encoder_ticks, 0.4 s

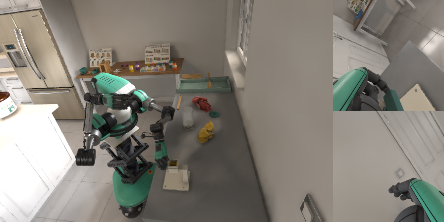R joints 102 41 -16 130 59 -97 115, 405 -116 536, 54 82 -20, 84 -50 21, 96, tips 15 -12 123, 21 106 124, 4 106 125, -13 107 122, -28 104 102. L joints 95 5 -66 75 58 -74 0, 606 -124 143, 24 14 -96, -50 87 0, 31, tips 18 -14 124, 16 -77 126, 6 -45 63, -11 -43 56, -22 -42 51. Torso joints 166. Base. Camera 1174 -633 992, -59 61 -54, 76 63 -12
3207,2520,1865,3529,2723,944,3356,96,15,-12,123,21,106,124,4,106,125,-13,107,122,-28,104,102,3133,2102,1300,2903,2713,1204,2043,31,18,-14,124,16,-77,126,6,-45,63,-11,-43,56,-22,-42,51,166,0,0,2048

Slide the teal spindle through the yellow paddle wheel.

3208,2520,1867,3530,2725,942,3357,96,15,-12,123,21,106,124,4,106,125,-13,107,122,-28,104,102,3132,2102,1298,2918,2707,1197,2060,17,20,-43,118,18,-48,117,6,-45,63,-11,-43,56,-22,-42,50,166,0,0,2048
